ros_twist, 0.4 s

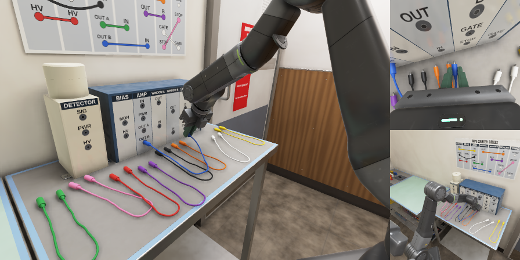R 337 -584 51, 23 -44 -87, -88 -47 0, 13. Base. Camera 450 134 345, -18 -92 -36, -98 18 3

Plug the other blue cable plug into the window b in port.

twist: {linear: {x: 0.035, y: 0.022, z: -0.007}, angular: {x: 0.03, y: 0.00, z: 0.38}}
gripper: {position: 0.000}
cmd_vel: {linear: {x: 0.000, y: 0.000}, angular: {z: 0.000}}
